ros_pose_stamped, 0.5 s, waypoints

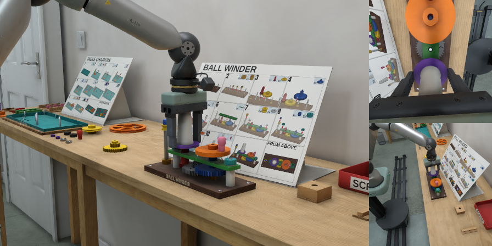R 564 -144 89, 0 0 -100, -100 -10 0, 70. Base. Camera -102 -1028 328, 59 79 -17, 80 -60 -1
pose: {position: {x: 0.5639, y: -0.1443, z: 0.0892}, orientation: {x: 0.741, y: -0.671, z: -0.001, w: 0.000}}
gripper: {position: 0.0704}
base: {forward: 0.0000, left: 0.0000, turn_left: 0.000}

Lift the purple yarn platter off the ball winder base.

pose: {position: {x: 0.5638, y: -0.1442, z: 0.1082}, orientation: {x: 0.742, y: -0.671, z: -0.001, w: 0.000}}
gripper: {position: 0.0604}
